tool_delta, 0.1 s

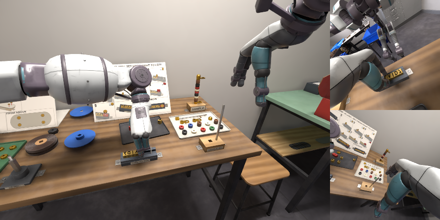R 231 143 386, 0 100 0, 3 0 100, 119, tips 21 -14 152, 30 130 154, 6 130 155. L -88 377 395, -1 100 2, -30 -2 95, 4, tips 22 -40 153, 24 -74 155, 9 -55 78. Camera 426, 0 48 88, 100 0 0

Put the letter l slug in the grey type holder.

R500500500 L501500502500500500496t501492498i501508498m500500500
